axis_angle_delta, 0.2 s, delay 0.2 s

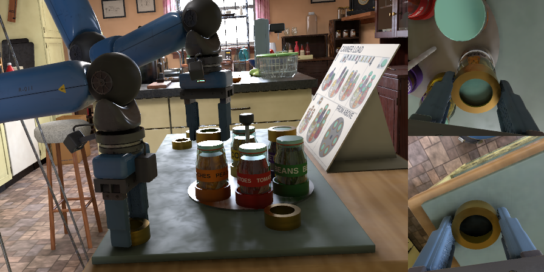R 360 -277 28, 0 1 -100, 22 97 1, 55. L 479 -36 117, 0 0 -100, -94 33 0, 55. Base. Camera 511 -881 290, -5 98 -20, 100 4 -7

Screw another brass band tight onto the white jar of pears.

right position: 0.1 0.0 0.0; rotation: -0.41 -0.75 0.53 0.1; gripper: 4.5
left position: 0.0 0.1 -0.4; rotation: 0.00 0.00 -1.00 49.8; gripper: 4.5
base: 0.0 0.0 0.0
